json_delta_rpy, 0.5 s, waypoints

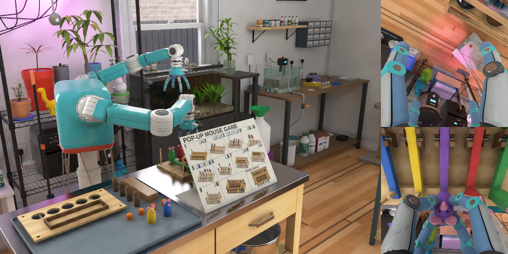R 477 -265 1017, 1 0 -100, -91 41 -2, 24, tips 0 -19 123, 18 0 123, 0 18 123, -20 0 122. L 541 95 1226, 0 0 -100, 0 -100 0, 126, tips 0 73 123, 73 0 123, 0 -73 123, -73 0 123. Base. Camera -110 -1872 1625, 33 90 -29, 94 -35 -2

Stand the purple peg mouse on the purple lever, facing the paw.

{"right": {"position": {"x": 0.0, "y": 0.0, "z": -16.0}, "grip": 0.07, "thumb": {"thumb_x": 0.0, "thumb_y": 9.8, "thumb_z": -4.4}, "index": {"index_x": -14.2, "index_y": 0.0, "index_z": -6.3}, "middle": {"middle_x": 2.0, "middle_y": -14.0, "middle_z": -6.0}, "ring": {"ring_x": 12.4, "ring_y": 0.0, "ring_z": -5.3}}, "left": {"position": {"x": 0.1, "y": 0.0, "z": 0.0}, "rotation": {"roll": 0.1, "pitch": -0.1, "yaw": 0.4}}}
